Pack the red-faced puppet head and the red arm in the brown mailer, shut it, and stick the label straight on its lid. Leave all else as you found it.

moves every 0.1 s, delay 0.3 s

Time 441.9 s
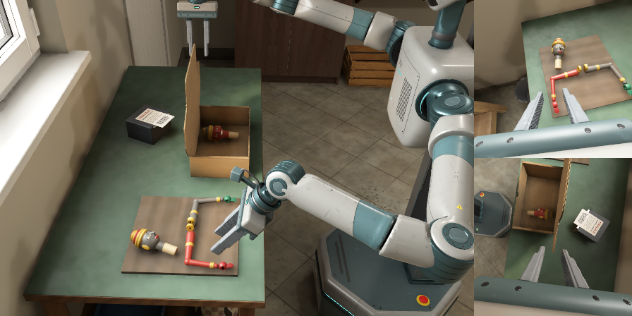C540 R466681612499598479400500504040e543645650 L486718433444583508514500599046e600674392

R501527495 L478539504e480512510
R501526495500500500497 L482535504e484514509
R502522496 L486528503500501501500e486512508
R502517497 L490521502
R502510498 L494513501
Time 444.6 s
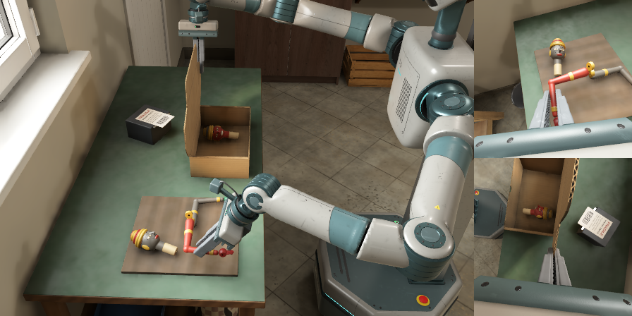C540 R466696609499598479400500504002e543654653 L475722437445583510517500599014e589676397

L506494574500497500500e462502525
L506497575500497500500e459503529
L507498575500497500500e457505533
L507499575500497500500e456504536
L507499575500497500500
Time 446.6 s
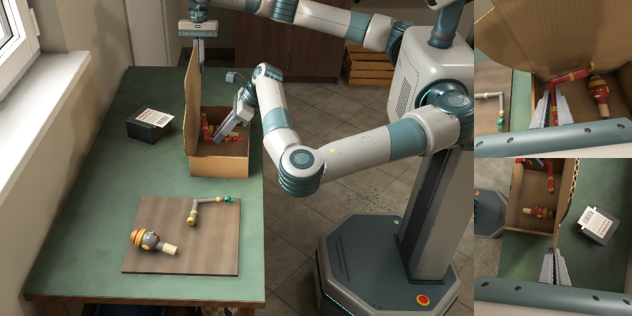C540 R466696609499598479400500504002e543654653 L483717539444583502504500600014e538679456

hold
L501499499
L501499498
hold
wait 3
L499514500
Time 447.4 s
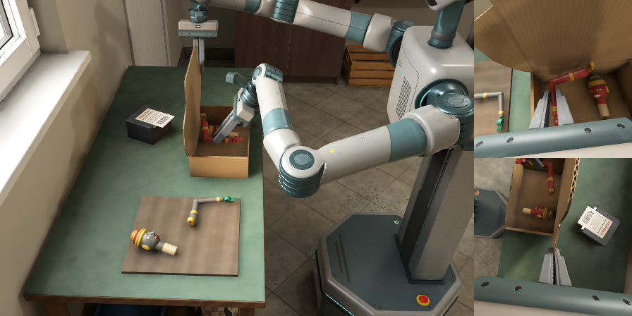C540 R466696609499598479400500504002e543654653 L483718539444583503504499600014e538679456

L496529500
L494546500499501500500
L493553500
L495549500
L498540500500501500526e505521499
L500525500
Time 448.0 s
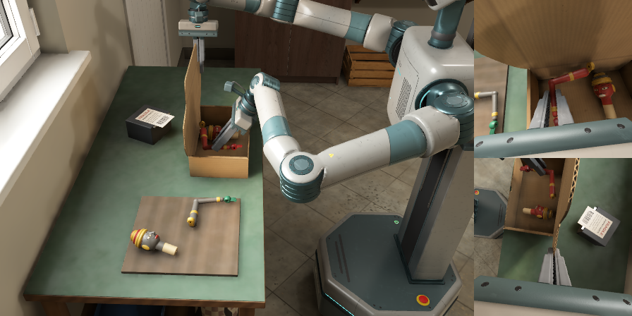C540 R466696609499598479400500504002e543654653 L481729539444583502504500600014e539686456

hold
hold
hold
hold
L505483499
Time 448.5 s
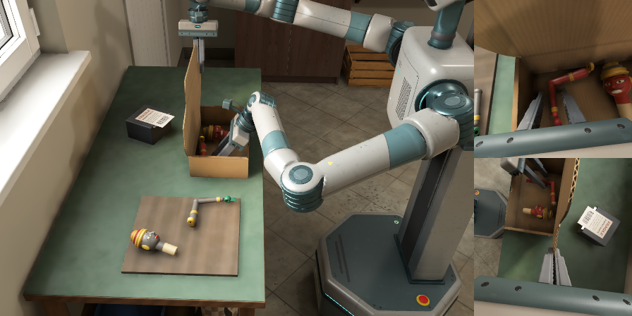C540 R466696609499598479400500504002e543654653 L480740539444583503505500600040e541692456

L508466499
L512446501
L513436503500502500494
L510431508500505500500
L506430514500509500491
L500430521500513500500e492457510
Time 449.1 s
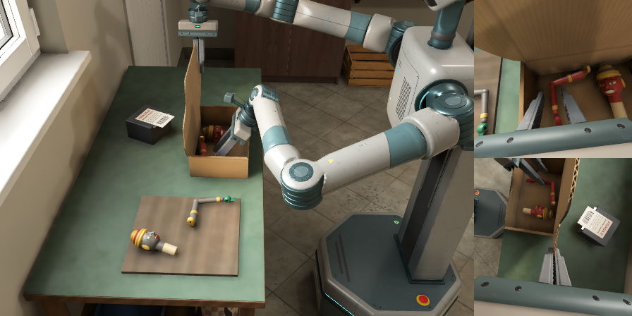C540 R466696609499598479400500504002e543654653 L482730539444583503505500600040e539685455

L496431526500516501493
L493432529500518501500
L493432531501519501493
L493433532501520500500
L493432531501520501495
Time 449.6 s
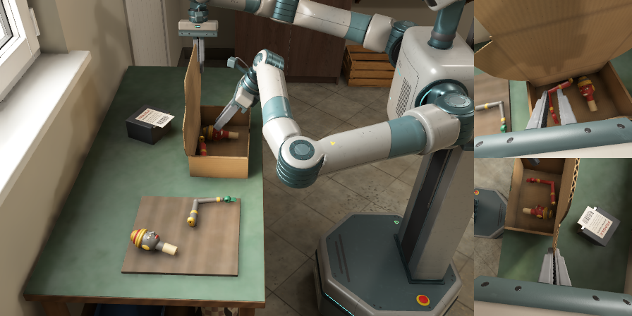C540 R466696609499598479400500504002e543654653 L483702546445583511521500598020e536668459

L493433531501520501500
L492433531501519501493
L487436532500517501500
L479440532500515501500
L465451531500511501500
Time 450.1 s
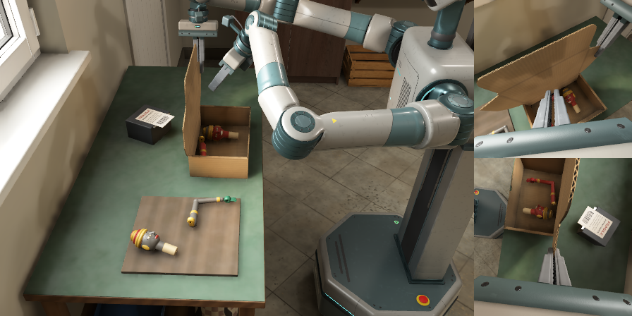C540 R466696609499598479400500504002e543654653 L480675559450582527547500588000e535653468

L454464529501507501500
L453489524
L459512519
L478527512
L497532507
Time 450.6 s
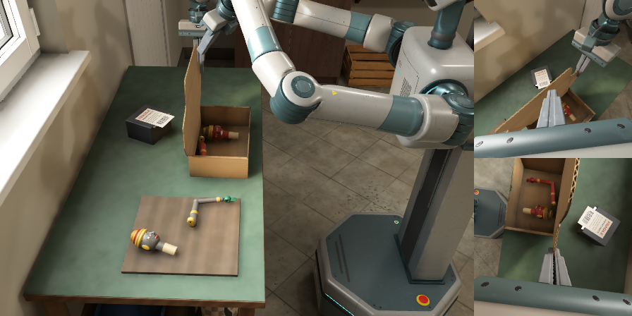C540 R466696609499598479400500504002e543654653 L467654572456583535562500579000e534640486

L519526502
L534519499
R501499499500500500500 L541519497
L541526497
L535534498
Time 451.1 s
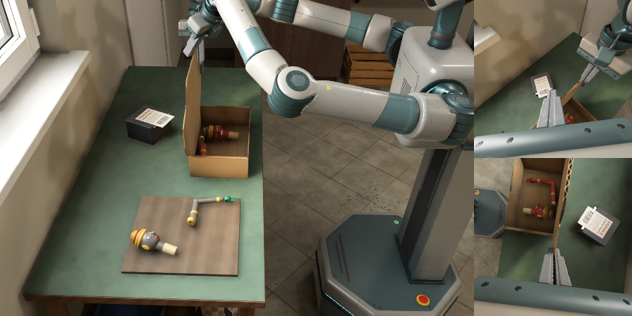C540 R466696609499598479400500504002e543654654 L462663576454582536562500579000e533646486

L528540498
L519540498
L511533499
L503509499
L496483497
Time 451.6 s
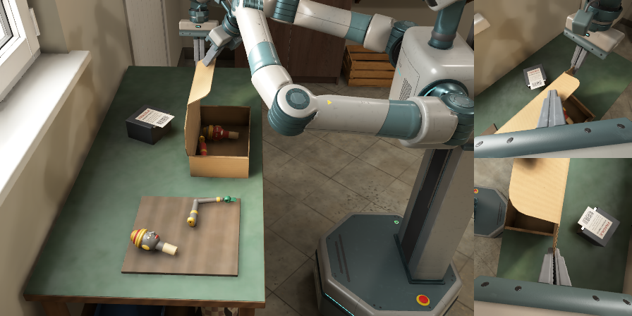C540 R466696609498598479400499503002e543654654 L476673576454581536562500579000e533654478

L487462486
L480454473499501499510
L477460460497505499507
L479470453496510498500
L485484454494516497506
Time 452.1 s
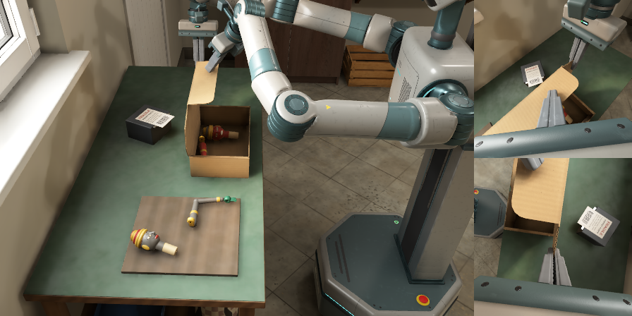C540 R466696609499598479400500504002e543654653 L475672574455582536562500579000e533651477

L490494457492520497511
L494500461491522496500
L496502462491522496505
L496503462491523496500
L496503462491523496506
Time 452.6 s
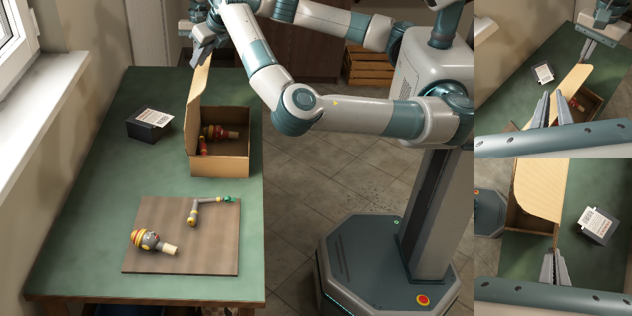C540 R466696609499598479400500504002e543654653 L467663557464586537575503566015e535646471

L496503462491523496500
L496503462491523496505
L497503461490523496500
L497503460490523496506
L496504459490523496500
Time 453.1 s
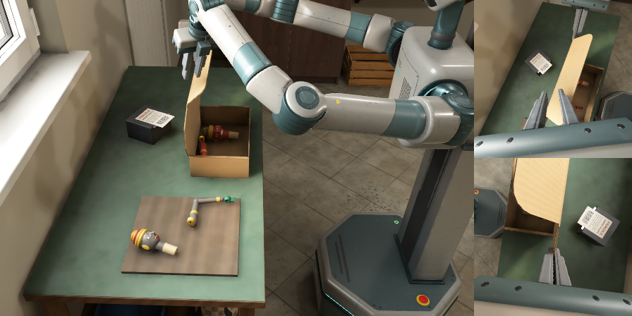C540 R466696609499598479400500504002e543654653 L465664541481592534592504538031e536643471

L496508458491523496503
L496520455492520497500
L497533453493516498500
L498540458
L499538467
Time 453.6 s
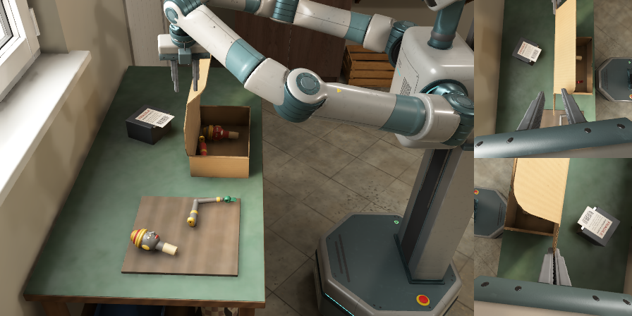C540 R466696609499598479400500504002e543654653 L463667525497597526600501506040e536638478

L501526480499502500500
hold
hold
L502500500
hold
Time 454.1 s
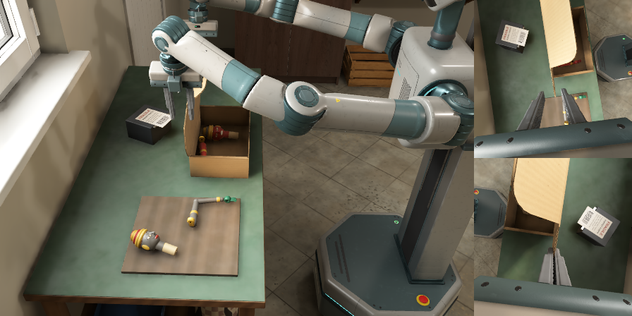C540 R466696609499598479400500504002e543654653 L461680511501598521600500495040e536645469

R502499500
hold
hold
L503499500
hold
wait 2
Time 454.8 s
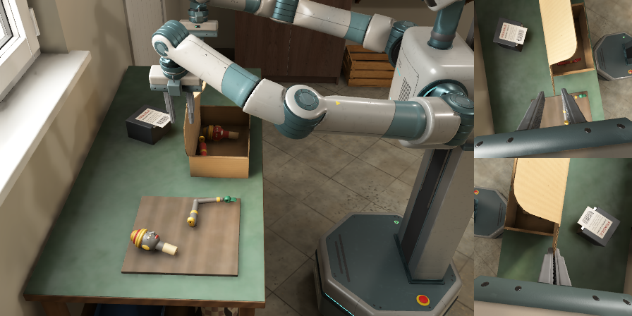C540 R466696609499598479400500504002e543654654 L461681511501598521600500494040e536645469

L504510502500499500500
L505520504500498500491
L505530505
L504533506500499500495
L503531506
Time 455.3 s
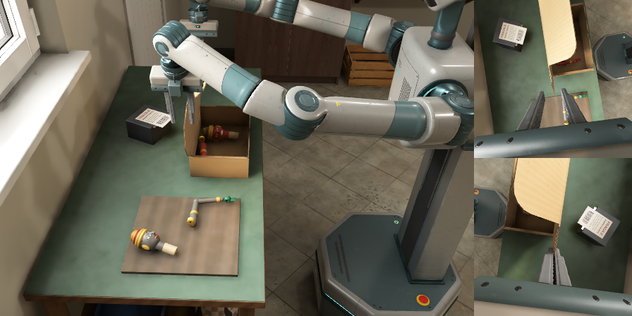C540 R466696609499598479400500504002e543654654 L462683512501598521600500495031e536647467

L502527506
L502517504
hold
hold
L502500500500500501492
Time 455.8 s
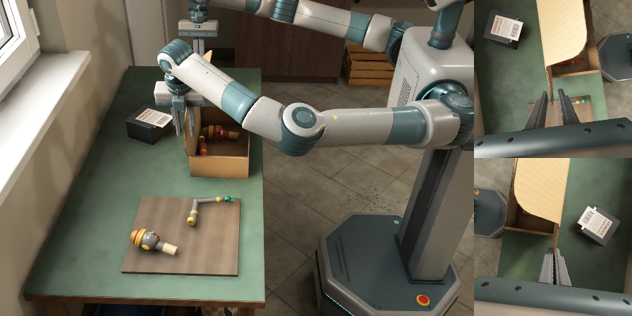C540 R466696609499598479400500504002e543654654 L463695514501598521600500496026e535655464

hold
L501499500500500500492
hold
L501499500500500500496
L502499500
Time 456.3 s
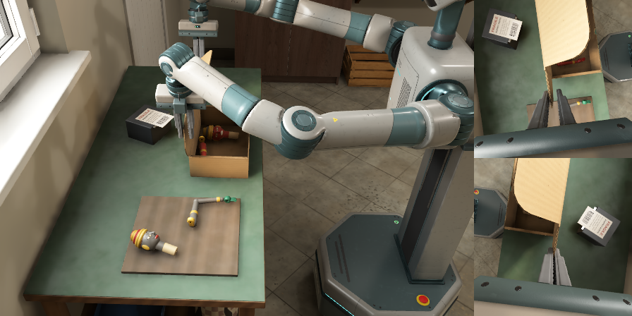C540 R466696609499598479400500504002e543654654 L463696514500598521600501496010e535656464

L502499500500500500497
hold
hold
hold
R505499499500506500500 L504499500500494500500
R508499499500512500500 L507499500500488500500
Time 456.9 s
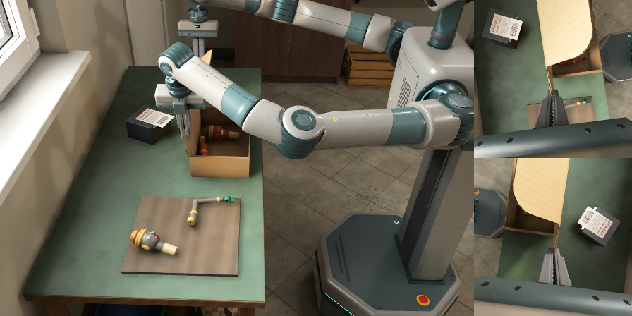C540 R466696609499598479400500504002e543654653 L462696514500598521600500496002e535656464

R511499498500518500500 L510499501500482500500
R513499498500522500500 L512499501501478499500
R514499497500524500500 L512499502501476499500
R513499496500525500500 L512499503501475499500e503509489
R512499495500526500500 L512499503500474500500e503509490
R511499494500526500500 L512499504500474500500
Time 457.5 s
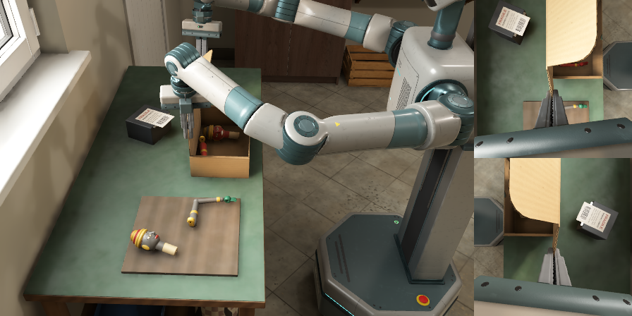C540 R469696609495598480403500524002e546656660 L465696514496598520599501516002e537658458

R511499494500526500500 L512499505500474500500
R511499493500526500500 L512499506500475499500
R511499493500526499500 L511499506500475499500
R510498492500525499500 L511499507500475499500
R509498491500525500500 L510499508500474499500
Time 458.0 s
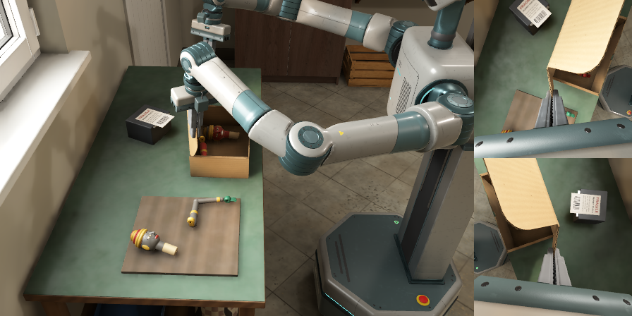C540 R474696607488598483418499557002e549656665 L469696516489598518587501550002e539661453

R508499491500525500500 L509499508500474500500
R508499490500526500500 L509499509500475500500
R507499490500526500500 L508499509500475500500
R507499489500526501500 L509499509501475501500
R508500489500525502500 L509500510501475502500
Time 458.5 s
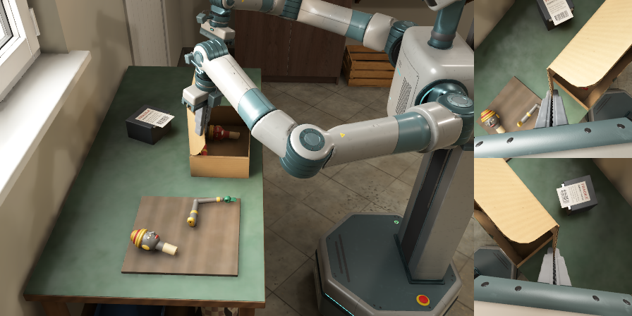C540 R477696603483598488443500582002e549656666 L473696519483598513563500577002e539661452

R509501489500525504500 L510501510501475504500
R511502489499525506500 L511502510502476506500
R511503489499524508500 L512504510502476508500
R512504489498523510500 L513505509503477511500
R514507490498520513500 L515507508504479513500
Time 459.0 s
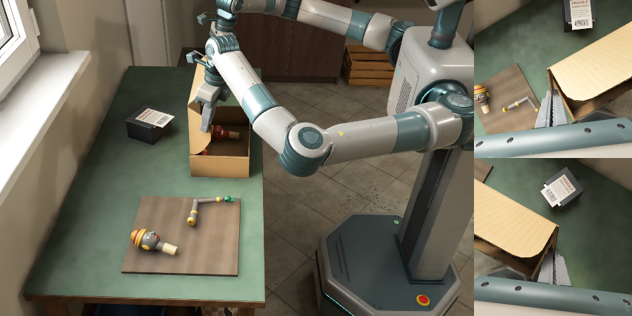C540 R480697599477597495475499597002e549655665 L476696523477597507533501594002e538661454

R516509491498518516500 L516510507504482516500
R518512493498514519500 L518513505504487519500
R519514495499510521500e508514515 L519515503503491522500
R519517497499506523500e509516515 L519518500503495524500
R519519499500503524500e509522515 L519520499502498524500
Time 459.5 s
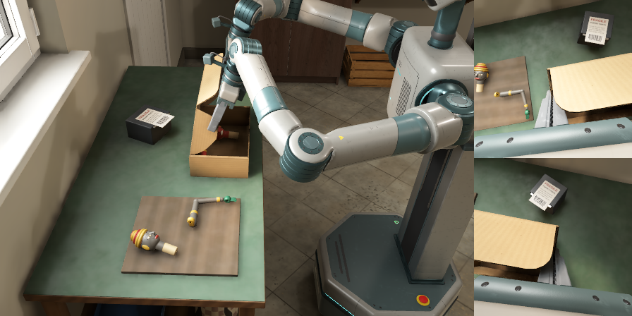C540 R485699595459591502505500600002e550658668 L481699527459591502504500600002e539665450

R518521499501501524500 L517521498501499524500
R516522500502500524500 L515522498501500524500
R514522501503498524500 L513523497500501524500
R512522502504497523500 L512522497498503524500
R510518503505496520500 L511519496497504520500
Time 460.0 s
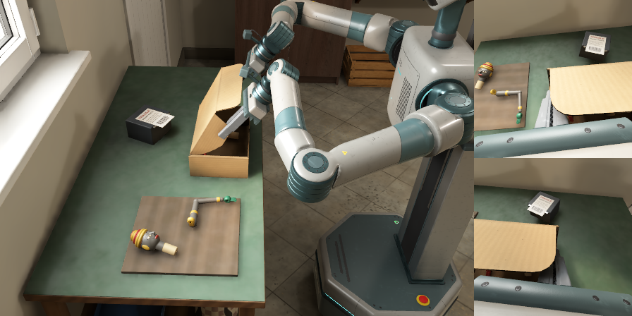C540 R491707594431572504510503599002e554667674 L488707527431572502499497600002e543676443

R508514503505496515520 L508515496496504516500e508516490
R505508502504497509500 L505509497497503510500e504503493
Re502505501 L503505499e501499496
R501501500
hold
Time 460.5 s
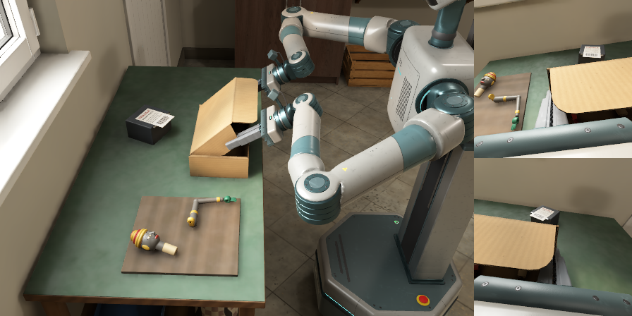C540 R495715595413549504504499600022e557679677 L492715526413549504505500600002e547685439

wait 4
R501498499
R500498499
hold
hold
hold
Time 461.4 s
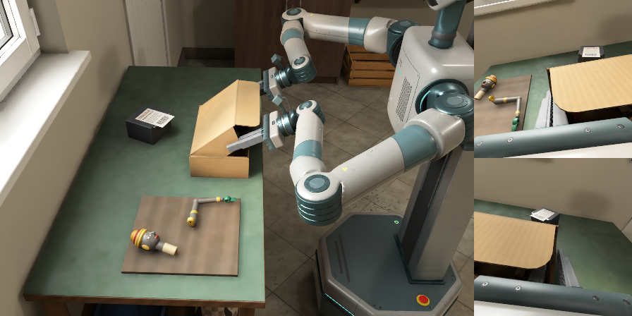C540 R496716595412547504503498600022e557679677 L492716526412547504506502600002e547685438

R511498499500500496500
R521496498499500491500
R531494498499500487500e498484500
R535493498499500484500e497479498
R534494498500501485500
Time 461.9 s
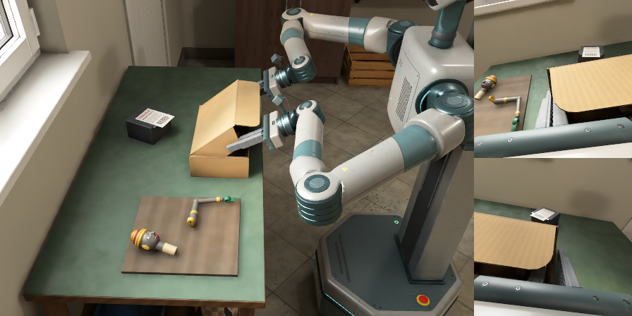C540 R498715595414550504503498600022e557678677 L492716526412547504506502600002e547685438

R529494501500501486500
R520494515499501489500
R510489532499501491500
R499477543499501492500
R491463542500499493506e537471540 L501499500e501501498
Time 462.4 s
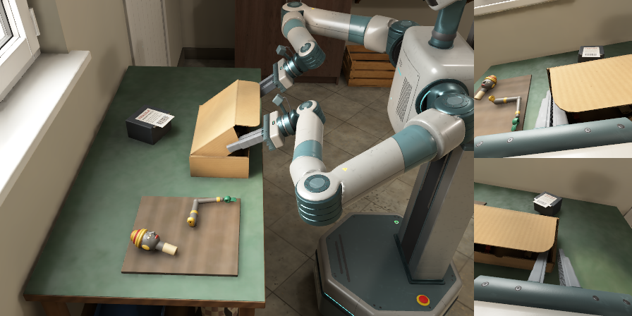C540 R510713595425566504504499600022e556671677 L493716526412547504506502600002e547685439

R488455528502492496500e531468529
R490455511504485498507
R494460498507480500500
R496465491508477502506
R498469489508476502500
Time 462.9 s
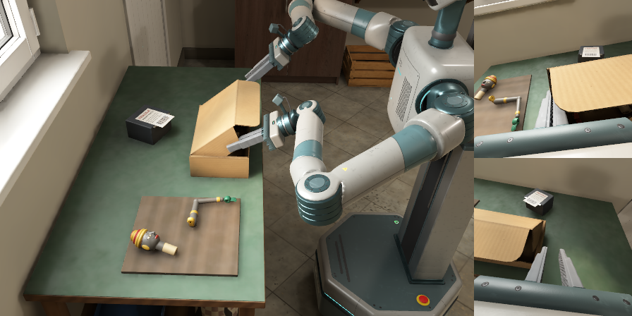C540 R507701609431572500497497600035e570661691 L493716526412547504506502600002e547685438

R498470488508476503506
R499470487508476503500
R499472486509476503504
R499476482509476503500e503488501
R499481477508475503503
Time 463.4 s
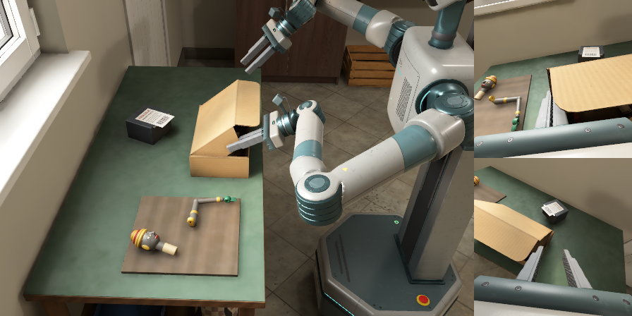C540 R506688605431571486466486593047e574655695 L493716526412547504506502600002e547685438

R499489471508475502500
R498494465508475502503
R498498461508476502500
R498500459508476503503
R499501459508476503500
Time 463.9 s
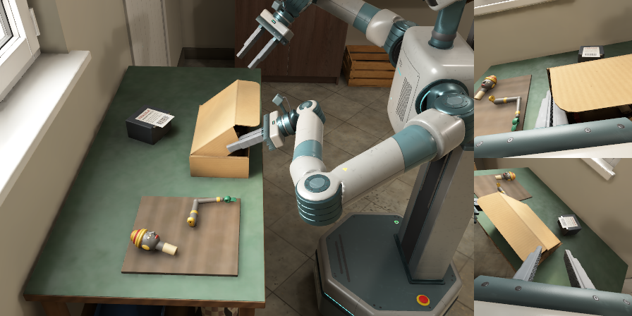C540 R505681595437572471437474573057e573651693 L493716526412547504506502600002e547685438

R499501459508476503503e479496479
R499502460508476502500
R499501459508476503503
R499502459508476503500
R499503460508476503500
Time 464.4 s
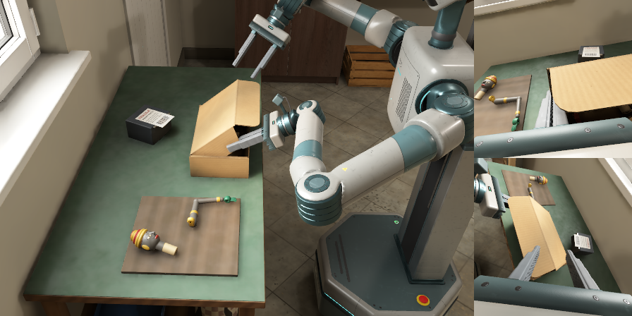C540 R504681579446574460418465545063e565649685 L493716526412547504506502600002e547685439

R498508463508477502500
R499513467507479502500
R499521477505486501500
R499526487503492501503 L501499500501500500520
R499521495
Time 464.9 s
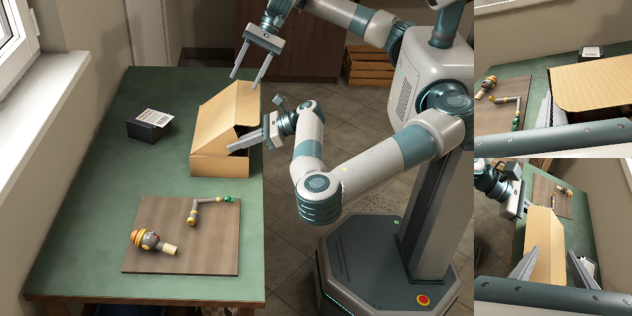C540 R503684564458578453410459511066e556649674 L493716526412547504506502600002e547685439

R500512499 L501499500
hold
hold
hold
hold
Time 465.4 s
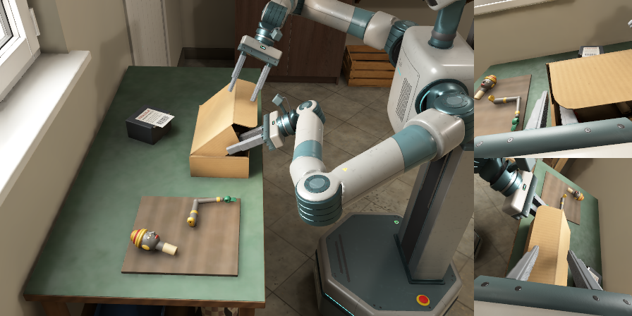C540 R502691560461579452409458504068e554653672 L493716526412547504506501600022e547685438

hold
hold
L500499500
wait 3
L511497500500500498500
L521496500499500495500
L533494500499500493500e496492503
L537493499499500491500e495487506
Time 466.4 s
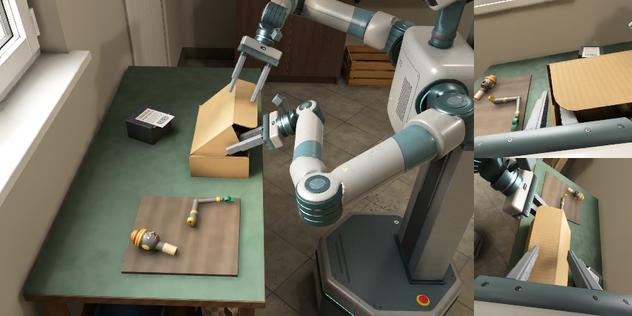C540 R502691560461579452409458504069e554653672 L492716526412547504506501600022e547685438

L536493499499500491500e494481505
L530494496500499492500e496477501
L519494484500499492500e505475486
L507492470500499491500
L491486460500499487500
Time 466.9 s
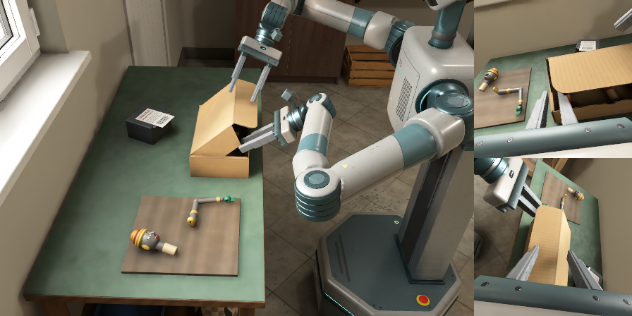C540 R502691560461579452409458504069e554653672 L505714525417556504506501600022e546680440

L476477460500499483500
L463470467500499479500
L455467477500499477503
L448471489500500477500e494468509
Re500499500 L444478499500500478505
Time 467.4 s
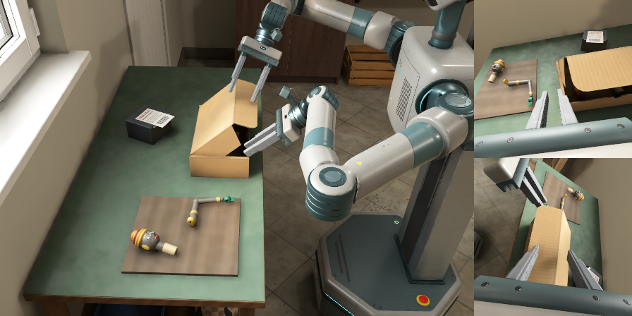C540 R502691560461579452409458504069e554653672 L503709513428569503505501600022e553668426

L441485508500501479500
L440491515500501480518
L443499525502501483500
L449506537504502486528
L459513549507503491500
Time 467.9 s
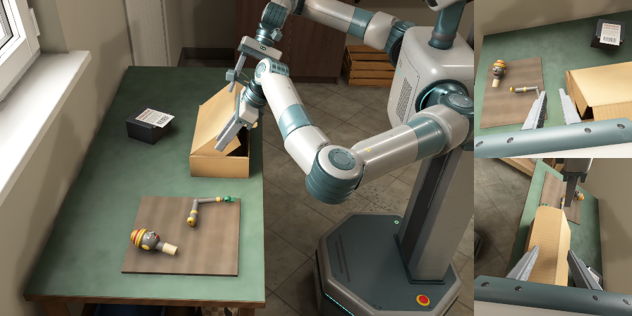C540 R502691560461579452409458504069e554653672 L481699510453588502505500600044e547657436

L470518559509503495530
L478523565510503498500
L483526567511504500523
L486532563511504502500
L489539556511504503500
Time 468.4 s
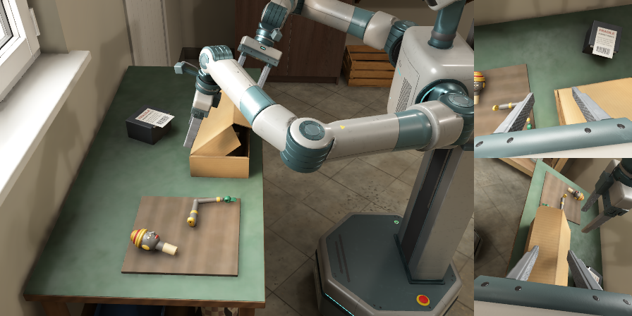C540 R502691560461579452409458504069e554653672 L462703527470595511507491599105e537659459

L493548539509503505500
L497554523507502507500
L501550511
L502539506503501504500
R501499499 L502523504
